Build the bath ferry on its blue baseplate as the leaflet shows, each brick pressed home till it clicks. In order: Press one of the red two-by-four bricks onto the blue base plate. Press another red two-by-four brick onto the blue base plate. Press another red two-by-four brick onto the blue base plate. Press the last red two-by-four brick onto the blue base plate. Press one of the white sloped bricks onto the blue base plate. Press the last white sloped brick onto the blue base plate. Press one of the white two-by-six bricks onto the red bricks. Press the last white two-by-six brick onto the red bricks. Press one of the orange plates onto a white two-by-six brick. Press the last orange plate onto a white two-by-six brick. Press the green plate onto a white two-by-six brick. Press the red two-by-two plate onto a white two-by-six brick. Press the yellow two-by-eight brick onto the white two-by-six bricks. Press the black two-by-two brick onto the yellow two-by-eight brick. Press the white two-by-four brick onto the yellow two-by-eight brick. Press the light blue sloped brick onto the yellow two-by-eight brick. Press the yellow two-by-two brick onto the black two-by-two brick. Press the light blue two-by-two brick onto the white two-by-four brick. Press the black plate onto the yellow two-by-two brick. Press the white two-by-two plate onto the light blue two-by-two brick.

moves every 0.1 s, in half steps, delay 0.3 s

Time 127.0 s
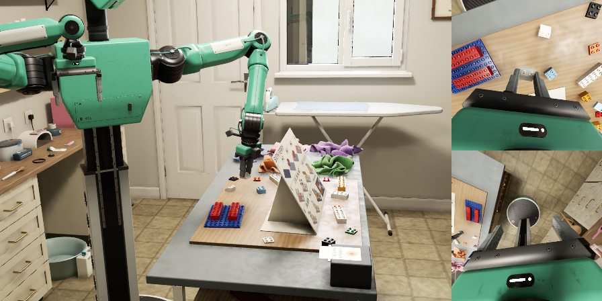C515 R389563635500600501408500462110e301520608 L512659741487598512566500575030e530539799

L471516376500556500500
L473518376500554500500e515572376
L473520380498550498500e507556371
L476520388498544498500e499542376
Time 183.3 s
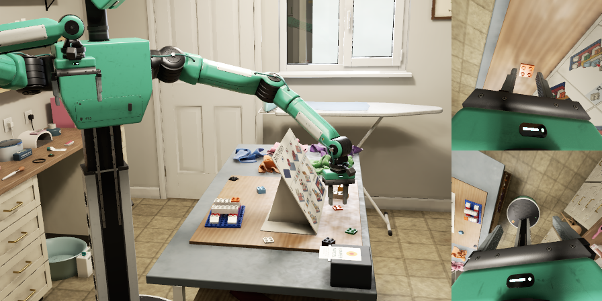C515 R389563635500600501408500462110e300520608 L599679710500600500401500490042e539576763

hold
hold
L498496502500500500479
hold
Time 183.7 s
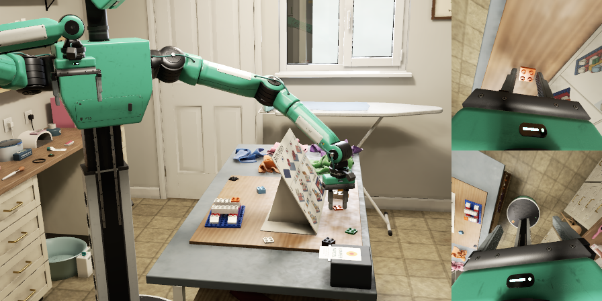C515 R389563635500600501408500462110e300520608 L599682710500600500401500490042e539578761

hold
hold
L496494500
L496484500
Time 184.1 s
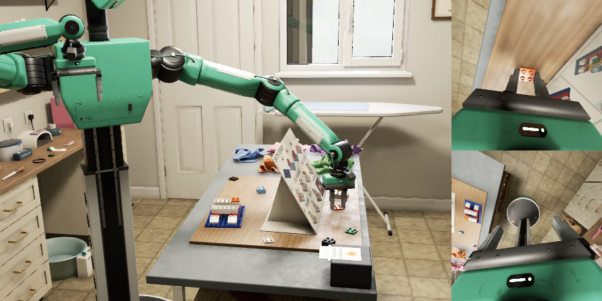C515 R389563635500600501408500462110e300520608 L599682710500600500401500490031e539578761

L496466500
L496436500500496500500
L492408503500492500500
L480388502500486500500
L468378499500480500500
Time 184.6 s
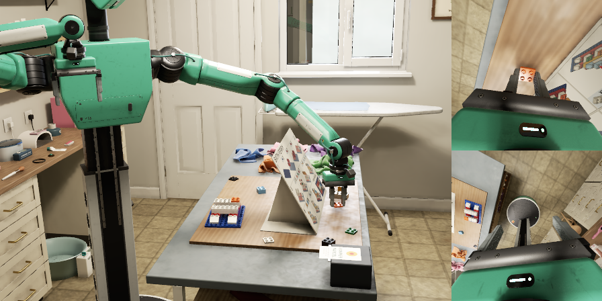C515 R389563635500600501408500462110e300520608 L599678710500600500401500489031e539576763

L458374498500478500500
L451374496500476500500
L442380497500474502500
L436384498500472502500
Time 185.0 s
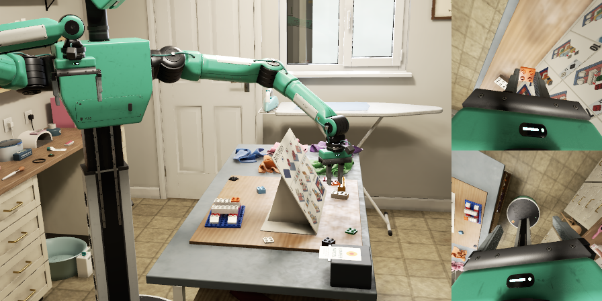C515 R389563635500600501408500462110e300520608 L594655710501600500403501478031e540562773

L429388496500472502500
L423390497500472502500
L417394497500470502500
L409400498500468502500e481474536
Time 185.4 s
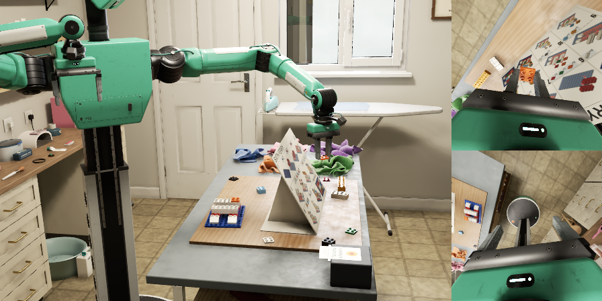C515 R389563635500600501408500462110e300520608 L582630709501600500409501459031e537548784

L400414499500468502500
L390430500500468502500
L380460503500470502500
L374492505500470500500
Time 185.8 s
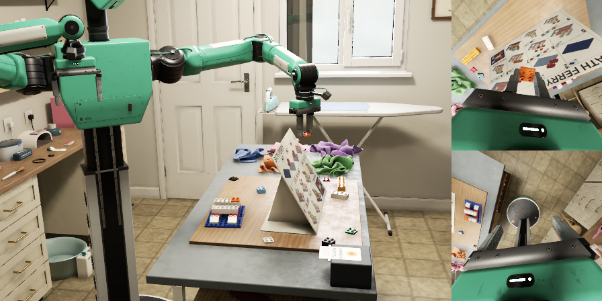C515 R389563635500600501408500462110e301520608 L564609708500600500420500440031e533539793

L378528509500468500500
L386558510498468502500
L394580509498468502500
L402588509500470502500
